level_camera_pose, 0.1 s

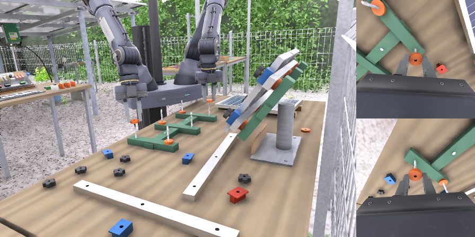R -171 263 905, 6 97 -25, 96 0 27, 30. L 124 259 1149, 0 100 0, 96 0 26, 31. Base. Camera 362, -2 29 96, 100 5 0
R457566476506597475596500527030 L531565537500600500596500526031 B500500500

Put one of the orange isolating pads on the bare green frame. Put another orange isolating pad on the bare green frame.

R457566476506597475596500527000 L531566537500600500596500526000
